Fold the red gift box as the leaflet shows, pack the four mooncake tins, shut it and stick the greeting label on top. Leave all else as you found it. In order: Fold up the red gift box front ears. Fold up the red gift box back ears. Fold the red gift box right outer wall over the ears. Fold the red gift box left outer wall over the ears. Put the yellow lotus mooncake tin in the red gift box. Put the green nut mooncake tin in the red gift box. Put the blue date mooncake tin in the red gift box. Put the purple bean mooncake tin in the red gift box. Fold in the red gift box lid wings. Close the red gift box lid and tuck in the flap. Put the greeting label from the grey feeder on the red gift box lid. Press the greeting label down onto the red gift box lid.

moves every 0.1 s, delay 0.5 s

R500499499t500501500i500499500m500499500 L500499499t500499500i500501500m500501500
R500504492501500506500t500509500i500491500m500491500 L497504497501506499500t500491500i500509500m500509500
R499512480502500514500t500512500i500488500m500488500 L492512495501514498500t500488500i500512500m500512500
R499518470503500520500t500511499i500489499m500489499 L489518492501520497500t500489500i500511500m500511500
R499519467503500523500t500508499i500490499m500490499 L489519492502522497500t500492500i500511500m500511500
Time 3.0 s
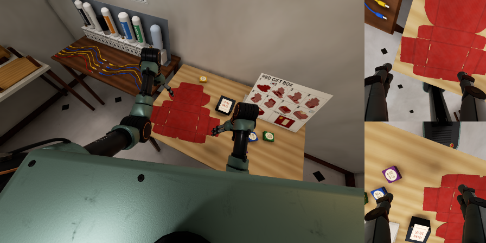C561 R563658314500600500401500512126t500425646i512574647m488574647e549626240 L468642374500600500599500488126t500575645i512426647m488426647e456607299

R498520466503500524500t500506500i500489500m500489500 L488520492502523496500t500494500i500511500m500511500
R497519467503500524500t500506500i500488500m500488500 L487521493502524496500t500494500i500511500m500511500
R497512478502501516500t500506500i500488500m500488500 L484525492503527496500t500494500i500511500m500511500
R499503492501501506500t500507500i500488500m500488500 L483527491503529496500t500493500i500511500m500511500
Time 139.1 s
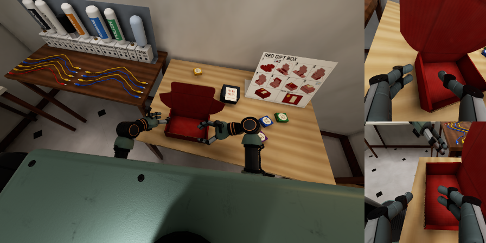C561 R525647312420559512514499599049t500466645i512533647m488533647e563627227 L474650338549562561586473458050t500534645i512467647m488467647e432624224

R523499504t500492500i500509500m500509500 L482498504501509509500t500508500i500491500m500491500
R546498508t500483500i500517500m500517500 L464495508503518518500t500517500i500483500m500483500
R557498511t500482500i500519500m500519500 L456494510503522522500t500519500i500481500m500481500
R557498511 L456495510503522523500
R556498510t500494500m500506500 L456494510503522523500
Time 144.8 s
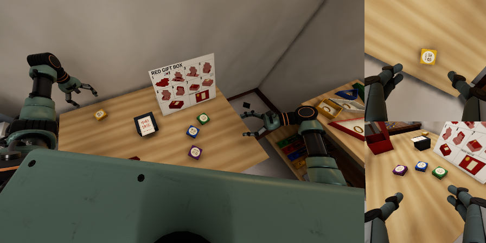C561 R585646322420559512514499599090t500446646i512553647m488553647e613607238 L362639362500600500435500424091t500555645i512447647m488447647e385589286

L495545492500499500500
L495542493
L498525495
hold
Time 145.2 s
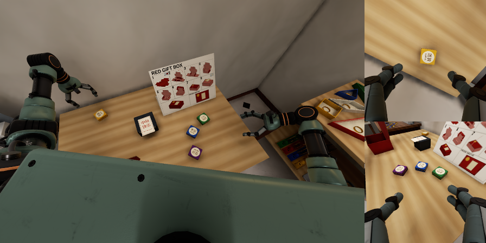C561 R585645322420559512514499599090t500446646i512553647m488553647e614607238 L362640362500600500435500424091t500555645i512447647m488447647e385589286

L500499499
hold
hold
hold
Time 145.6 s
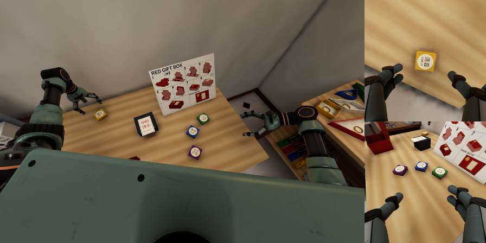C561 R585645322420559512514499599090t500446646i512553647m488553647e614607238 L360659359501600499436500423091t500555645i512447647m488447647e389594285

hold
L501498499
L501497498
hold
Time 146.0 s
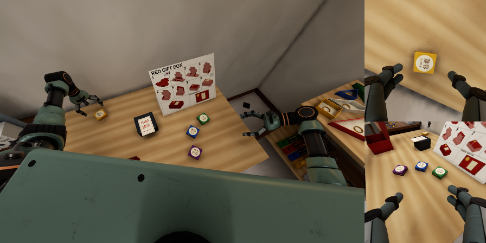C561 R585645322420559512514499599090t500446646i512553647m488553647e614607238 L360659359500600500436500423091t500555645i512447647m488447647e389594285

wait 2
L500512500500502500500t500493500i500505500m500505500
L501526501500504500500
L502532501500505500500i500505500m500505500
L501530501501505501500i500505500m500505500
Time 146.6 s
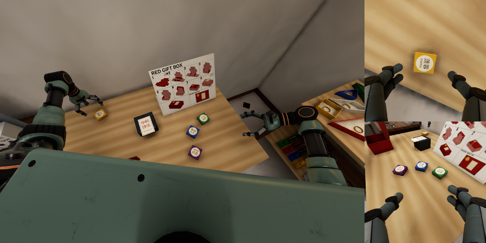C561 R585645322420559512514499599090t500446646i512553647m488553647e614607238 L360659359500600500436500423091t500555645i512447647m488447647e388594285

L500527500i500505500m500505500
L500522499500501500500t500499500i500505500m500505500
L500513499t500497500i500505500m500505500
Lt500497500i500505500m500505500
